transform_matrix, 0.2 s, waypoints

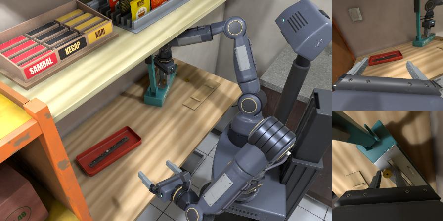R 498 -272 89, 0 0 -100, 80 -60 0, 36. L 365 295 153, 81 -58 -13, -59 -76 -27, 110. Base. Camera 176 830 998, 20 -69 -70, -96 -28 0
right matrix: 0.600 0.800 -0.001 0.498 0.800 -0.600 -0.002 -0.272 -0.002 0.000 -1.000 0.089; gripper: 0.036
left matrix: -0.058 -0.588 0.807 0.365 -0.299 -0.761 -0.576 0.295 0.952 -0.275 -0.132 0.153; gripper: 0.110
base: 0.000 0.000 0.000

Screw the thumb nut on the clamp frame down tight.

right matrix: 0.163 0.987 -0.001 0.498 0.987 -0.163 -0.002 -0.271 -0.003 -0.001 -1.000 0.088
left matrix: -0.059 -0.587 0.807 0.365 -0.299 -0.761 -0.576 0.295 0.952 -0.275 -0.131 0.153
